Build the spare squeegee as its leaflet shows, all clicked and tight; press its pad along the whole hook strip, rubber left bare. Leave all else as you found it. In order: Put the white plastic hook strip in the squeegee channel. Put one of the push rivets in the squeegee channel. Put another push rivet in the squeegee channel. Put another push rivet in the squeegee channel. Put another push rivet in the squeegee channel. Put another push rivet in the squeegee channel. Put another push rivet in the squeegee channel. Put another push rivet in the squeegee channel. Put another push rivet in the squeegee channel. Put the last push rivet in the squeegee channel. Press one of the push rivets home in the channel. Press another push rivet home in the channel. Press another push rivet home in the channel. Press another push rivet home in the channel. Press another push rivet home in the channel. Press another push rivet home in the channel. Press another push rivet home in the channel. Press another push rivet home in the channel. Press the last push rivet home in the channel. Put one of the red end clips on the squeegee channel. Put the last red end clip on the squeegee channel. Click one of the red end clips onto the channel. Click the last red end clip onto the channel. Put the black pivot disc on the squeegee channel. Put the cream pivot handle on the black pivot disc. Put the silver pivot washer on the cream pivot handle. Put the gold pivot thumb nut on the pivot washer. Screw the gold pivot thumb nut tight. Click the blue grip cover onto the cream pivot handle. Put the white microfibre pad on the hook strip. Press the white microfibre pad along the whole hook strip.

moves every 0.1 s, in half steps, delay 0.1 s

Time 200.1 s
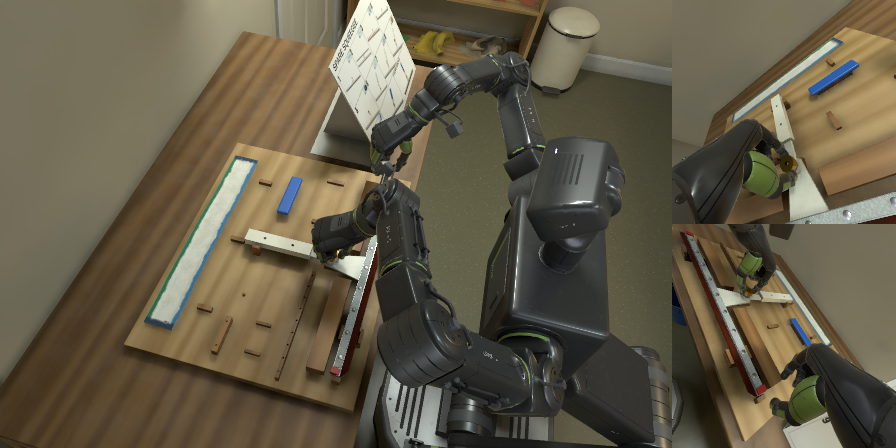C553 R538716454500600499405500470018t515524624i516570625m506543574r490540566l479539560e611694512 L507721400500600499595499468009t516471624i516436625m507456567r490460560l479460554e532658316

L500498500500602500500m500500497r500499498l500499498
L500498500502598499500m500500497r500499498
L500498500502596499500e454596457
L502498499502598499500m500499498r500499499l500499499e443618481
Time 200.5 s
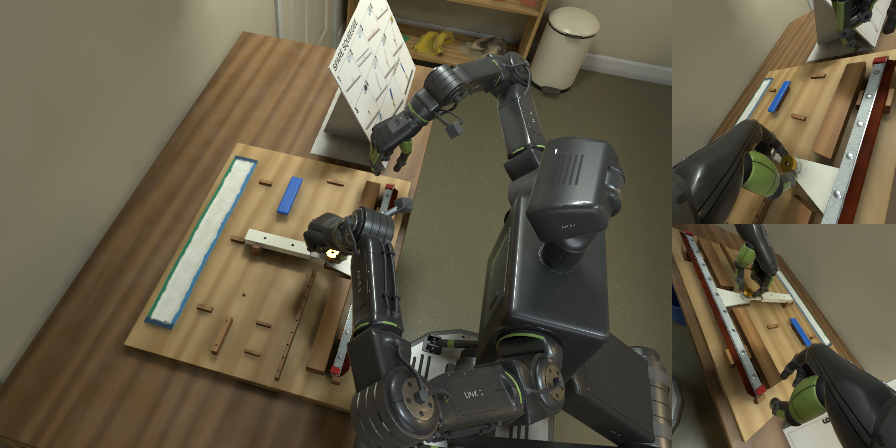C553 R538716454501600499405500470018t515524624i516570625m506543574r490540566l479539560e612694512 L507721400500600499556499417009t517470624i515436625m507456564r490459557l479459552e526669305

L501500497500598500500
L501500497500600500500
L502498499500604500500t499487496r499499499
L502498499500606500500
